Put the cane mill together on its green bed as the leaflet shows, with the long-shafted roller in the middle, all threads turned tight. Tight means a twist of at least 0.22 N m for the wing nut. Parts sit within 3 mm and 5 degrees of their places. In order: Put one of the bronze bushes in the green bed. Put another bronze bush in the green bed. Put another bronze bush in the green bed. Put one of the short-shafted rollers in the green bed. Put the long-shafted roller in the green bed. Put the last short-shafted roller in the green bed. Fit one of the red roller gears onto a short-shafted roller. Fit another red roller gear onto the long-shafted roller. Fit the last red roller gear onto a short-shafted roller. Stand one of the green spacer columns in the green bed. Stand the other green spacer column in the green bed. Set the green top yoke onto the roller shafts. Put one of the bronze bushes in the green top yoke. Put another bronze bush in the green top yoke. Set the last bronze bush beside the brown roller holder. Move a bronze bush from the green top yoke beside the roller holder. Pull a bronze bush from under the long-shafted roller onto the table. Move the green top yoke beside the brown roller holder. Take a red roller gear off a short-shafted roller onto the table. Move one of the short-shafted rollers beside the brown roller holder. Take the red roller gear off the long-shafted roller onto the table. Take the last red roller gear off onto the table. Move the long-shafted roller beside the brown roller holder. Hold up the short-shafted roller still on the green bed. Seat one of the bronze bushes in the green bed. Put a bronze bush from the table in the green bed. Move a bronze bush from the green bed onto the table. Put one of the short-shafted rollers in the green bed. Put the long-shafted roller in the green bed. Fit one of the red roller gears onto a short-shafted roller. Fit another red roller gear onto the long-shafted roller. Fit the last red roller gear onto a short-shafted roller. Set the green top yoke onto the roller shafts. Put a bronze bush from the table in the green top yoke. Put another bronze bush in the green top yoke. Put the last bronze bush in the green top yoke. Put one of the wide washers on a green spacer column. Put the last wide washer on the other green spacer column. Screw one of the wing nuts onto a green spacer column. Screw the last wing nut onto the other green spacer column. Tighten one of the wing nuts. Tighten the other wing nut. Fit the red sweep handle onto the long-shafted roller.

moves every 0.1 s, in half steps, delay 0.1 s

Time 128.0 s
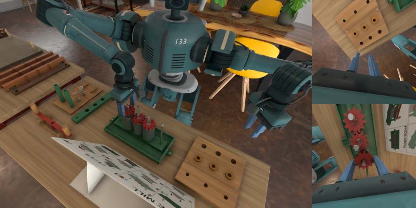C546 R473631368500600499448499415056e412552405 L580615332499600499480501598027e639584373

R500510500
R500510500
R500510502
R500510502
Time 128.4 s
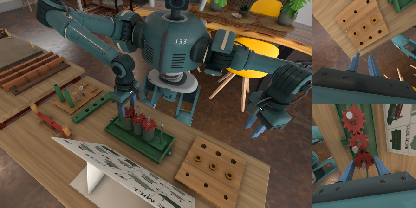C546 R473633368500600499448499415056e412553404 L580615332499600499480501598027e639584373

R500510500
R500510500
R500508500
R500506500
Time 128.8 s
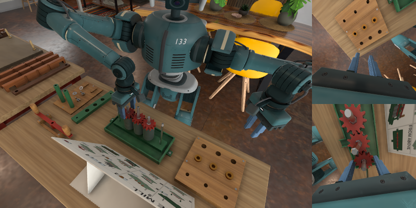C546 R473635368500600499448499415056e412554403 L580615332499600499480501598027e639584373

hold
hold
R500500500
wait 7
R500500500500500500512
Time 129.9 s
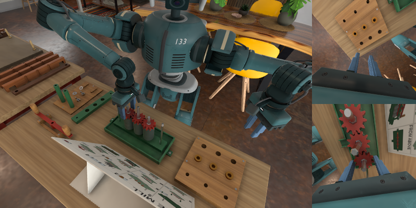C546 R473635368500600499448499415056e412554403 L580615332499600499480501598027e639584373

hold
hold
hold
R500498500
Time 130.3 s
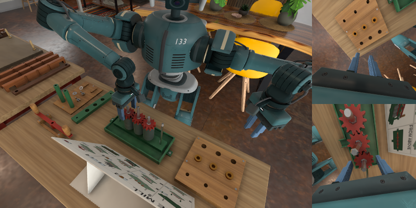C546 R473635368500600500448499415068e412554403 L580615332499600499480501598027e639584373

R500486500
R500472500
R500452500
R500440500500500500468
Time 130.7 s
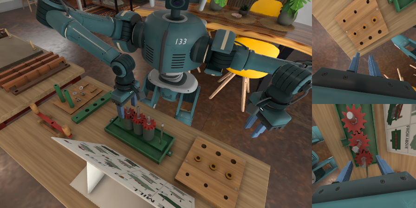C546 R473631368500600500448499414068e412553404 L580615332499600499480501598027e639584373

R496448502
R490464504
R476478509
R463484515
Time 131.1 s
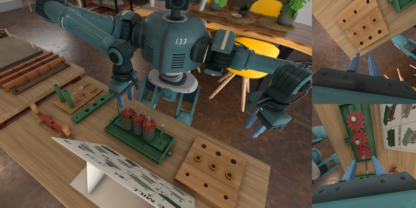C546 R472621369499600499448499414040e411549408 L580615332499600499480501598027e639584373

R447492524
R433496530e456510564
R417502537e449518580
R405506541e445532590
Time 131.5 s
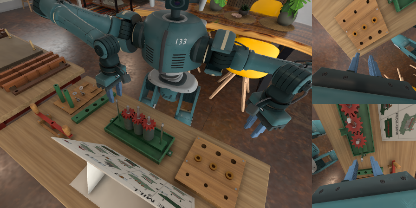C546 R459620374500600499448499414036e403551419 L580615332499600499480501598027e639584373

R402510544e447542598
R402514544e458548600
R402516544e466552599
R400516544e475556597
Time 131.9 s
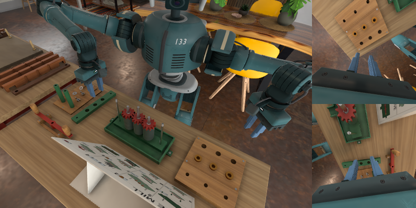C546 R438622384500600499448499414036e392559440 L580615332499600499480501598027e639584374

R400518544e483558597
R402518544
R400518544
R400520544
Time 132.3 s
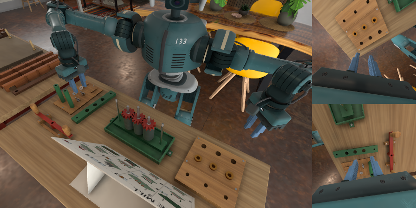C546 R416626393500600499448499414036e388572461 L580615332499600499480501598027e639584374

R405522541
R415522535
R437520526
R459516517
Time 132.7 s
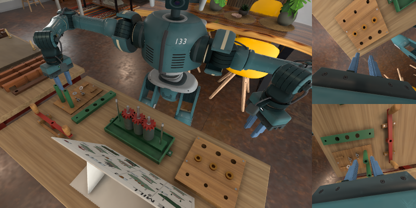C546 R397630401500600499448499415036e390584475 L580615333499600499480501598027e639584374

R476512509
R490508504
R496504500
hold
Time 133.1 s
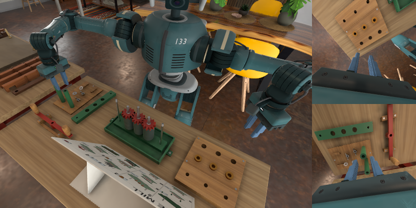C546 R393633403500600499448499415036e391586478 L580615332499600499480501598027e639584374

hold
hold
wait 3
R504510502
R508524502500500498500
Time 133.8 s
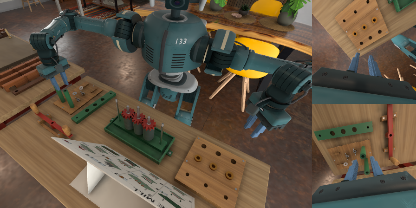C546 R393633403499600499448499415036e391586478 L580615332499600499480501598027e639584373

R506538502
R502548500
R502542500
R502530500
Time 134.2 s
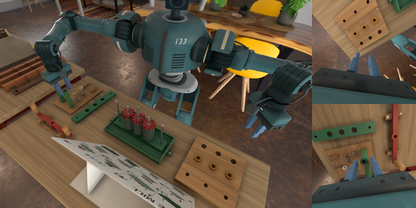C546 R394642403501600500448500415036e391587479 L580615332499600499480501598027e639584373

R500518500
R500512500
hold
hold
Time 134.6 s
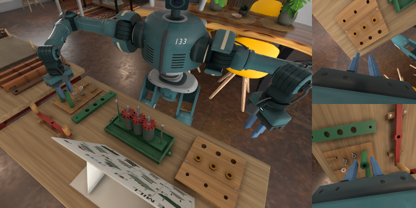C546 R394645403500600499448500415036e391587479 L580615332499600499480501598027e639584373

R500500500500500500464
hold
hold
hold
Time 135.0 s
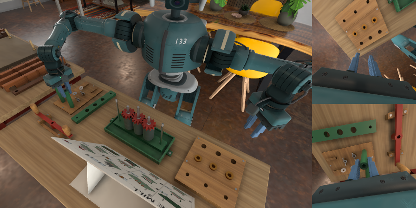C546 R394645403500600499448500415022e391587479 L580615332499600499480501598027e639584373

hold
hold
R500486500
R500472500
R502462500
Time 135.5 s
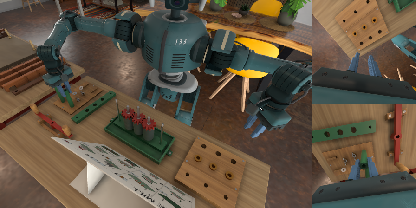C546 R394644403500600499448500415022e391587479 L580615332500600499480501598027e639584374

R504458498
R508458492500498500500
R513462486500496500500
R521464479500496500500
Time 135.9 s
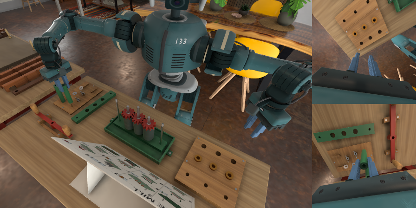C546 R395635402500600499449500414022e391586478 L580615332500600499480501598027e639584373

R529466473500494500500
R539466467500492500500
R547466460500492500500
R556464454500492500500e492454440
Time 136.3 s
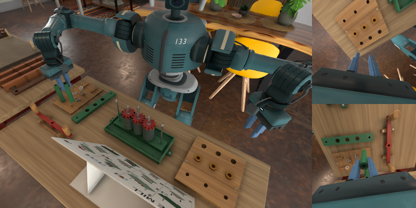C546 R402628396500600500453500412022e389581471 L580615332500600499480501598027e639584373

R564464450500490500500e496446432
R572462447500488500500e501444426
R580464445500488500500
R584464445500488500500
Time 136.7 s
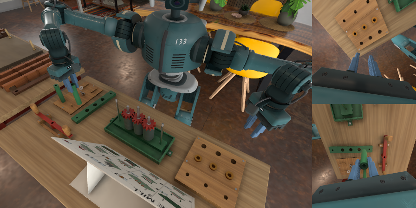C546 R417620385500600500460500408022e388570456 L580615333500600499480501598027e639584373

R588466447500488500500
R590466447498488500500e529448413
R590466449498488500500e535450417
R592468451498488498500e543456416
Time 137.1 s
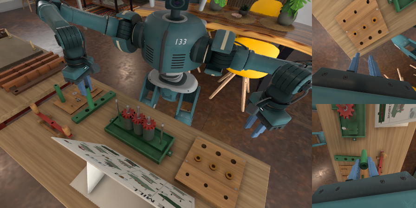C546 R436613374499600500469500405022e392559437 L580615332500600499480501598027e639584373

R592470453500488498500e549460418
R592470453500486500500e555464420
R594472455500486500500e559468424
R596474457498488500500
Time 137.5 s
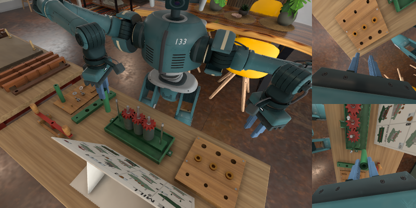C546 R457607363500600500478500402022e403550419 L580615332500600499480501598027e639584373

R597474459498488500500
R597476462500488500500
R597478464500488500500
R593482469498488500500e576486451
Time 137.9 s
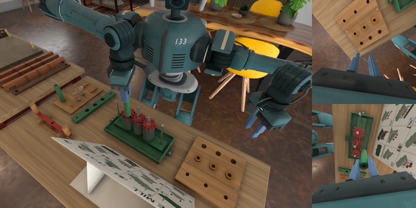C546 R478601355499600500487500401022e418545403 L580615332500600499480501598027e639584373

R589486473498488498500e575488459
R581490477500488498500e569494464
R573494479500490500500
R558498486500492500500
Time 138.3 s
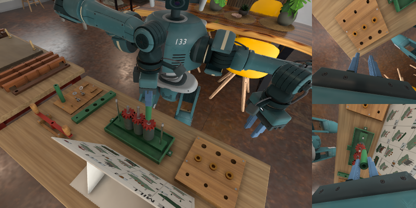C546 R497599349500600500496500400022e434543394 L580615332500600499480501598027e639584373

R542502492498494500500
R524504497498496500500
R512504498500498500500
R504502498
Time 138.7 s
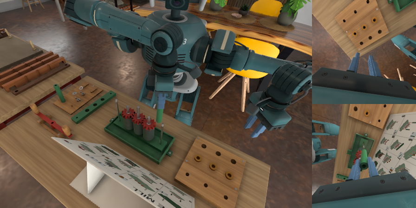C546 R505600347499600500500500400022e443544390 L580615332500600499480501598027e639584373

hold
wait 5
R502500500
R506500500
R508500500
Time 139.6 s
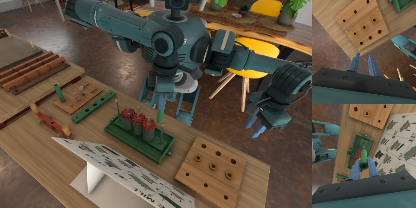C546 R505600347499600500500500400022e443544389 L580615332499600499480501598027e639584373

R510500500500500498500
R510500498
R510500498
R508502498
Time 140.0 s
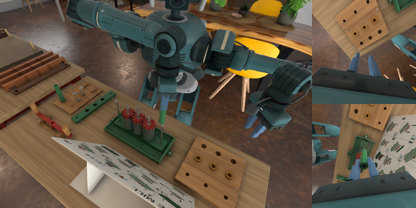C546 R507600347500600500500500400022e444544389 L580615332500600499480501598027e639584373

R504506500
R502508500500504500500
R500508500500512500500
R500508500500520500500
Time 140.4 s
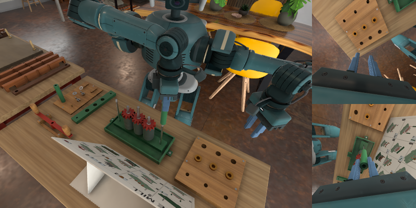C546 R508602347500600500499500400022e445545388 L580615332500600499480501598027e639584373

R500508500500528500500
R500508500500532500500
R500508502500534500500
R500508500500534500500
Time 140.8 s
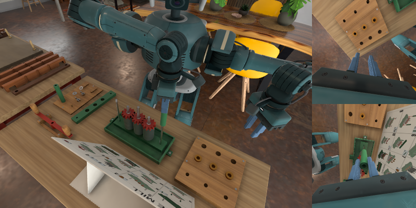C546 R508604347500600500480500402022e446545388 L580615332499600499480501598027e639584373

R500508500500534500500
R500508500500532500500e504490506
R500506500500528500500e504490506
R500504500500520500500
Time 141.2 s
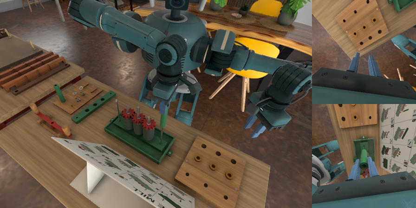C546 R508606347500600500456500410022e446543389 L580615332499600499480501598027e639584373

hold
hold
hold
R500510500
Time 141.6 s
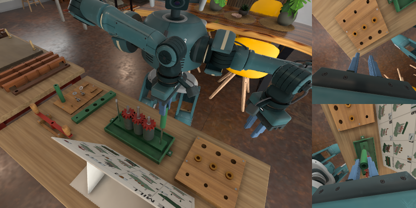C546 R508607347500600500448500415022e447543389 L580615332499600499480501598027e639584373

R500524500
R500542500
R500554502
R500560502
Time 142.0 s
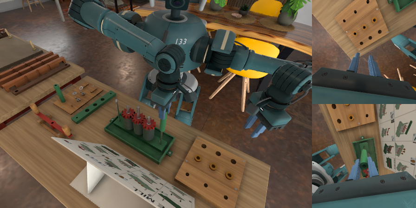C546 R508614347500600500448500414022e447545388 L580615332499600499480501598027e639584373

R500560500
R500560500
R500560502e506520488
R500556502e504518490
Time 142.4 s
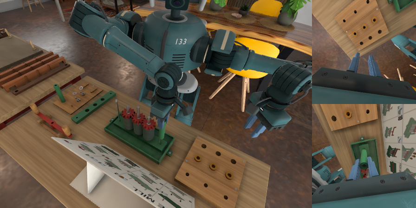C546 R508627347500600500448500414022e447550385 L580615332499600499480501598027e639584373

R500550500e506518490
R500536500
R500522500
R500512500
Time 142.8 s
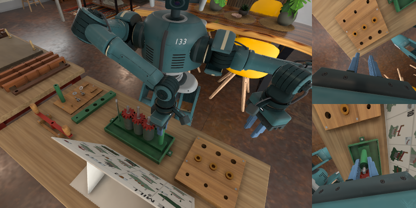C546 R508637347500600500448500414022e448554382 L580615332499600499480501598027e639584373

R500508500
hold
hold
hold
R500500500500500500511
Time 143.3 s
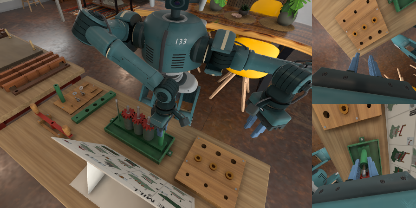C546 R508639347500600500448500414022e448555382 L580615332499600499480501598027e639584373

hold
hold
hold
R500494500
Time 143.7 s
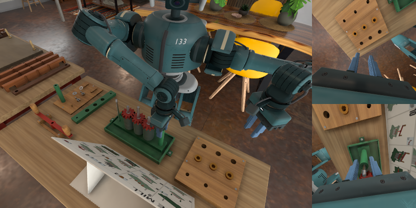C546 R508639347500600500448500414033e448555382 L580615332499600499480501598027e639584373

R500482500
R500462500
R500442500
R500436500500500500503
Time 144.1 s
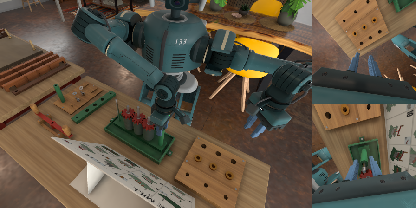C546 R508635347500600500448500414033e448553383 L580615332499600499480501598027e639584373

R498442500
R494454502
R488464504
R480474511
